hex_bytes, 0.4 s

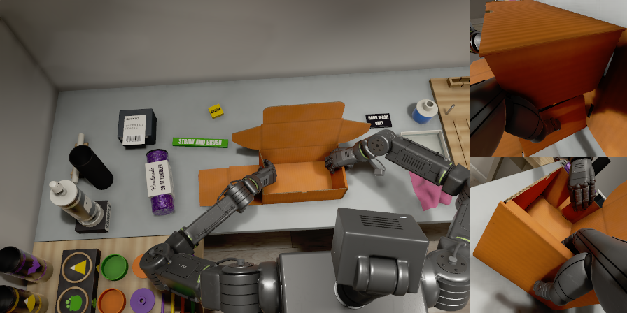R 279 1283 536, -4 100 0, -100 -4 -2, 16, tips 13 25 103, 18 53 105, 4 54 104, -11 62 102, -23 53 92. L 36 1275 542, -10 61 78, -99 -6 -8, 0, tips 12 -32 104, 17 -42 105, 3 -42 104, -10 -40 102, -22 -40 91. Base. Camera 2113, -4 91 42, 100 5 0

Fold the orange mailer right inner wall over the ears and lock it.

80A78E79D73980E81AFFF80F8547E47FB7C87EF7FF7D77F98007E28017FE7F27F6800800800800800800FFF800800800800800800800800800800800800800800800800800800
